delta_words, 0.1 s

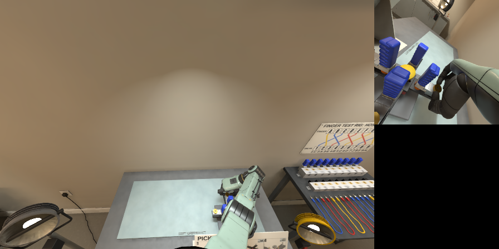R 262 901 436, -1 100 0, -100 -1 9, 11, tips 23 35 128, 24 78 131, 8 52 85, -13 49 76. Base. Camera 1010, 0 60 80, 100 0 0

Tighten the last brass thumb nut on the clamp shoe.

R right 0 tipaway 0 close 1t490501500i509499500m500500499r500500500 B500500500
